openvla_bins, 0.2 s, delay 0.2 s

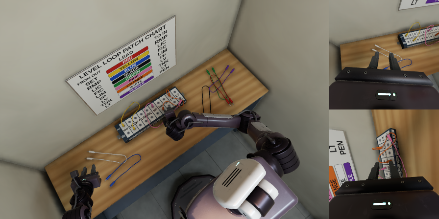R 31 12 1251, -8 -42 91, 34 84 42, 29. L -340 269 1080, -15 -37 92, 96 -26 5, 29. Base. Camera 1319, -5 -37 -93

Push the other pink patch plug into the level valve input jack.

132 117 133 129 114 187 66 128 128 128 128 128 128 66 128 128 128
